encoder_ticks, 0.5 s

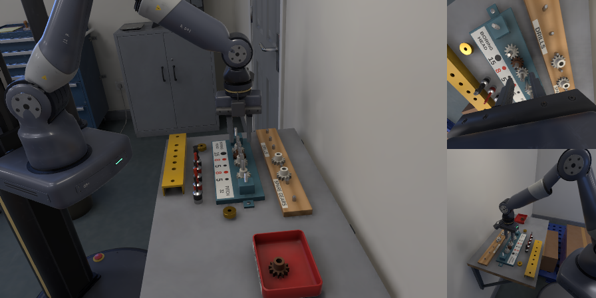R joints -27 42 81 0 57 95, 494 218 92, 0 -1 -100, 93 38 0, 34. Torso joints 531. Base. Camera 815 -479 502, -41 76 -50, 90 44 -7
1743,2528,2974,2043,2692,3129,34,531,0,0,2048

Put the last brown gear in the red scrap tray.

1714,2589,2996,2046,2611,3156,34,531,0,0,2048
